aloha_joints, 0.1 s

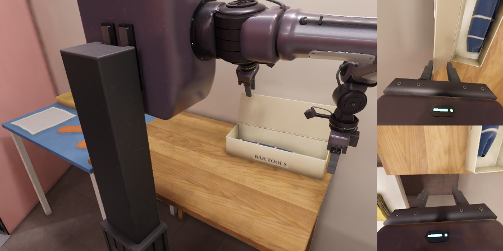R joints 97 87 -122 114 -66 -10 18, 341 -404 163, 1 0 -100, 99 12 1, 60. L joints 100 2 -112 85 -69 -11 90, 541 -32 255, 38 5 -92, -92 -11 -39, 34. Torso joints 928. Base. Camera -411 -483 659, 68 56 -48, 62 -79 -5
[1.753, 0.039, -1.955, 1.478, -1.209, -0.184, 1.564, 0.31, 1.686, 1.519, -2.125, 1.993, -1.155, -0.175, 0.315, 0.54, 0.928, 0.000, 0.000, 0.000]

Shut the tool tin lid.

[1.746, 0.038, -1.972, 1.472, -1.188, -0.226, 1.561, 0.31, 1.683, 1.557, -2.120, 2.003, -1.165, -0.183, 0.287, 0.54, 0.928, 0.000, 0.000, 0.000]
